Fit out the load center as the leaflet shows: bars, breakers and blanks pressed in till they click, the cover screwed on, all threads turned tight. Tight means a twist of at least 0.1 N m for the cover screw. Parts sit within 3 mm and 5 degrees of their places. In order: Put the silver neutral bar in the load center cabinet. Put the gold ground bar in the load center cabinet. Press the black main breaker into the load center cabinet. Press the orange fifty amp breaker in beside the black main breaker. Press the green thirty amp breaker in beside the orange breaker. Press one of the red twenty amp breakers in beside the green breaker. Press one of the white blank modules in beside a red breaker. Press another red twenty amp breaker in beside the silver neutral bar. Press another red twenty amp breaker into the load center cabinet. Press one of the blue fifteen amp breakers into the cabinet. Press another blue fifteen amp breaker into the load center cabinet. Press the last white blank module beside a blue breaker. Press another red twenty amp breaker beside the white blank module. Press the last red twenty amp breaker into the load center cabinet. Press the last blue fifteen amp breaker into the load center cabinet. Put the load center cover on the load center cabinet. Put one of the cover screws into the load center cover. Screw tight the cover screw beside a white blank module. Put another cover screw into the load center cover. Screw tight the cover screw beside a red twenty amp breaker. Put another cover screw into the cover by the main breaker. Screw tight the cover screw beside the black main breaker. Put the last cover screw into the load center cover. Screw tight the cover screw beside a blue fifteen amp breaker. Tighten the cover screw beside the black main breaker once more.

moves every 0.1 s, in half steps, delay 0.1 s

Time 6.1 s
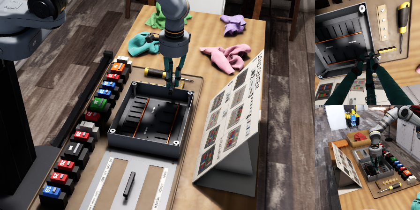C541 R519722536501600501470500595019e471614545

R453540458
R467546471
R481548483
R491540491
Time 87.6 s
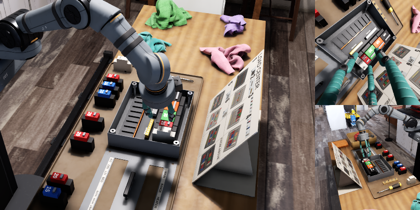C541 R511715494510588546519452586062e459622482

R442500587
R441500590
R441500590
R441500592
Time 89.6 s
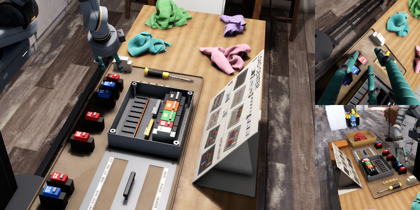C541 R466720562510589545519454587062e436600532

hold
hold
hold
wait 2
R502512502
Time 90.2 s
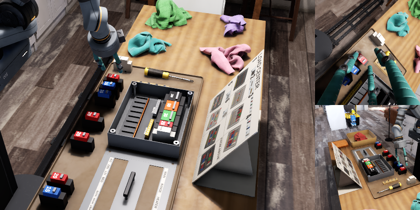C541 R466720561510588546519453586062e436600532

R502526502500498500500
R500536500
R500540500
R500532500
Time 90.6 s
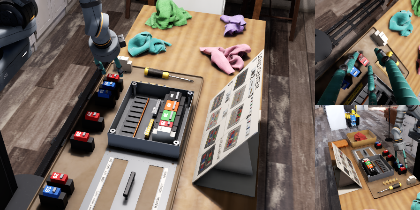C541 R466726562509588546518453586062e440604532

R500518500
R500508500
hold
hold
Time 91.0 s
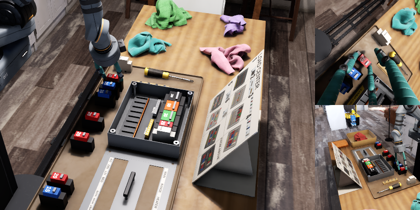C541 R466730562510588546518453586062e442608531

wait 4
R500500500500500500460
R500502500500500500460
R500502500500500500460
R500500500500500500460
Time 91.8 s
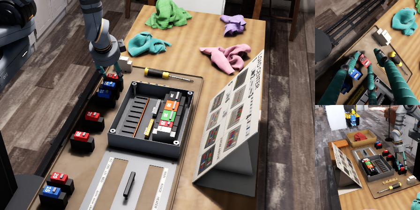C541 R466730562510588546518453586053e442608531

R500500500500500500460
R500500500500500500460
R500500500500500500460
R500498500
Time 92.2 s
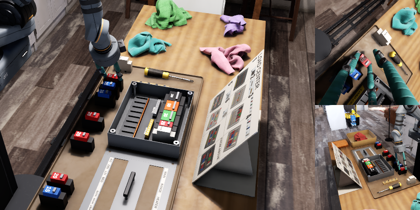C541 R466730562510588546518453586051e442608531

R500488500
R502472500
R505448495
R513430490
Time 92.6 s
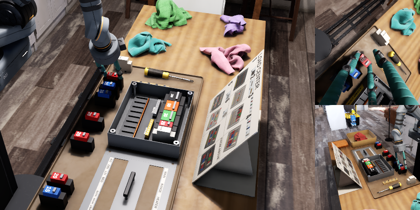C541 R466727562510589545518454587051e441605532

R529422479
R544424469
R560442457
R573462447
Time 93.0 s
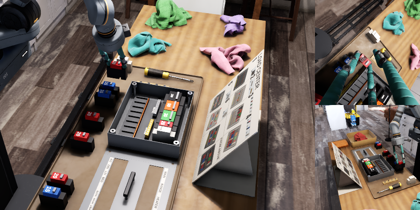C541 R472711558509589545518454587051e434596530

R579482444
R579498444
R568514451502502498500
R555528461
